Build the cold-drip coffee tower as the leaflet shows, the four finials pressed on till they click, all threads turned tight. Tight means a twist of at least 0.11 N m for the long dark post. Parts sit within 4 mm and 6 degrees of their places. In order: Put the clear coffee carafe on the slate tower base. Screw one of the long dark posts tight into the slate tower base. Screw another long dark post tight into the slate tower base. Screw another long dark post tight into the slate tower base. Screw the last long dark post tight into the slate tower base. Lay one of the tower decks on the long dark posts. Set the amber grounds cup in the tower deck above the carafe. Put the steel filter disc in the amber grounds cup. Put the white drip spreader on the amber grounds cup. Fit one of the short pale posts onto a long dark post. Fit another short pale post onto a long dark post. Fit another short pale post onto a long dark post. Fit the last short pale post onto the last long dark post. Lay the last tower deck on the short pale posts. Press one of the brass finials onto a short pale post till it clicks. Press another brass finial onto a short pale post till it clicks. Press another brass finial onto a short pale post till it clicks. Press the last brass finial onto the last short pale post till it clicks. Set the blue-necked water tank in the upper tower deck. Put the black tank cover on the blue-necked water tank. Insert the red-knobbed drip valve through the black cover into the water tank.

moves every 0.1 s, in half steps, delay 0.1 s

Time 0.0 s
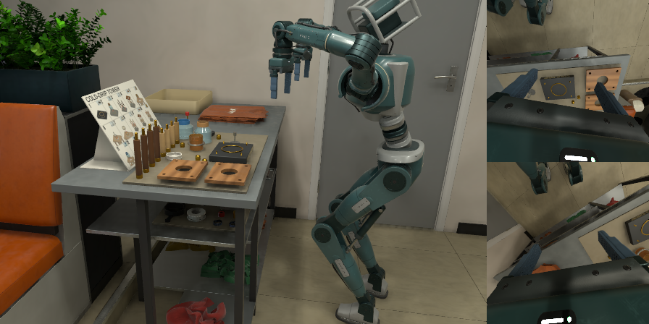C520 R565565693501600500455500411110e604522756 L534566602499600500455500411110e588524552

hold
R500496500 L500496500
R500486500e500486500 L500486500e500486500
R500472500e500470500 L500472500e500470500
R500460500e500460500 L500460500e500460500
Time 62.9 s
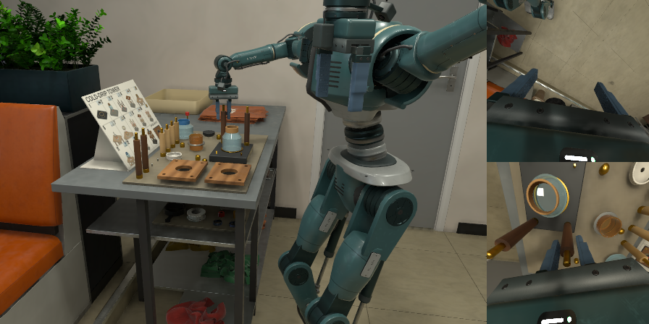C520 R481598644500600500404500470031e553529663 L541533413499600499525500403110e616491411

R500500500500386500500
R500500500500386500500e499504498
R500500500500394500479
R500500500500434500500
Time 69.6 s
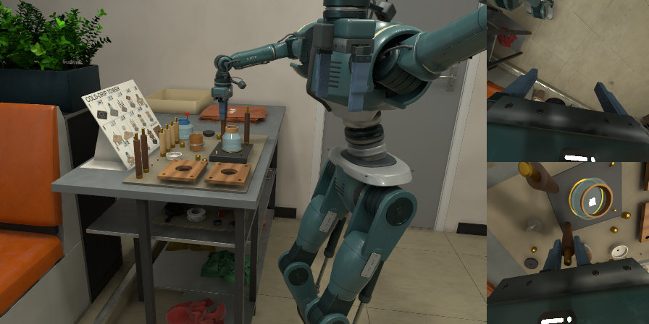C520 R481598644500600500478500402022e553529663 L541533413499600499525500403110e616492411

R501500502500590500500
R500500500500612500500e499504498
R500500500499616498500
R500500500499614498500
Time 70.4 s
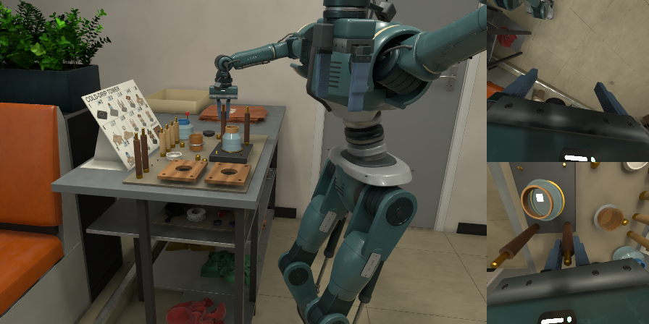C520 R481599644500600500400500508021e553529663 L541533413499600499525500403110e615492411

R499500498500614500500e502506499
R499500498500616500500
R497500500498614501500
R497500500498614501500
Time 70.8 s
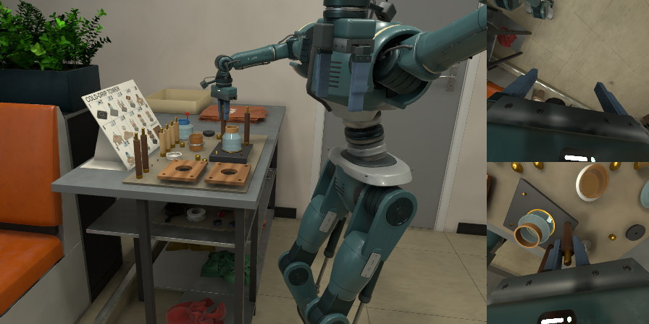C520 R481599644500600500442500581021e553529663 L541533413499600499525500403110e615492411

R497500500500612500500
R497500500498614501500e502506499
R497500500498614501500
R497500502498614501500
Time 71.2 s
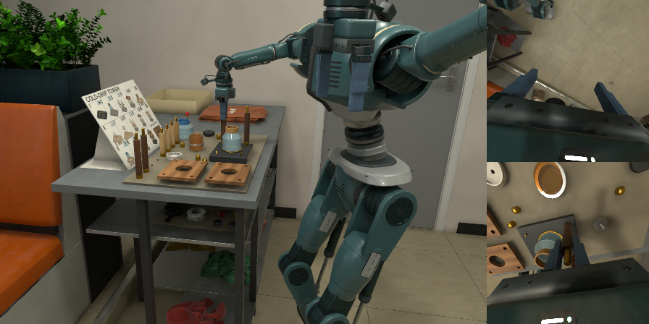C520 R481599644500600500525500597021e553529663 L541533413499600499525500403110e616492411

R497500502498614501500
R497500502500614500500e499506498
R497500502500614500500
R498500501500616500500
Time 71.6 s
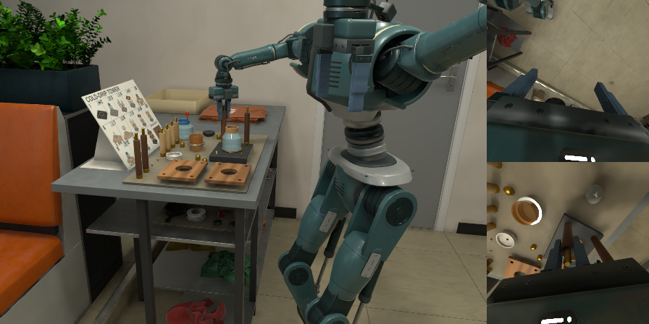C520 R481599644500600501590500544021e553530663 L541533413499600499525500403110e616492411

R500500503500614500500
R500498503500614500500e503502500
R500498503500606500500
R500498503500564500500
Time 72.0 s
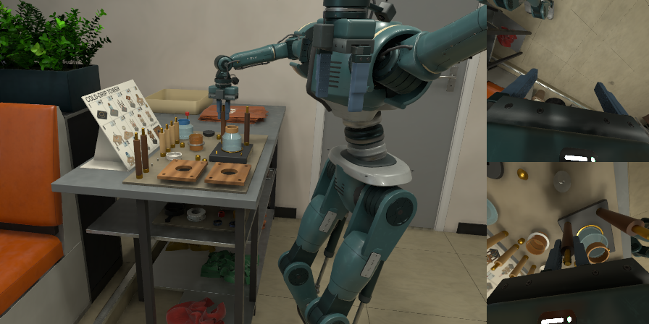C520 R481599644500600500591500458021e553529663 L541533413499600499525500403110e615492411

R500498503500524500500
hold
hold
R500498503500496500510
